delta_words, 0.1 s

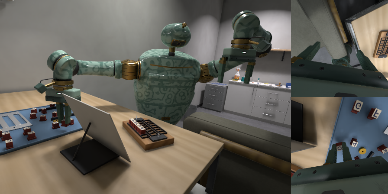R -290 252 572, 0 100 -4, -99 0 17, 17. L 358 70 645, 0 100 0, -98 0 -19, 110. Base. Camera 301, 2 24 97, 100 -6 0

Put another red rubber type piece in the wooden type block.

R right 29 up 35 away 18 ccw 4 close 4 L right 0 tipaway 0 B500500500
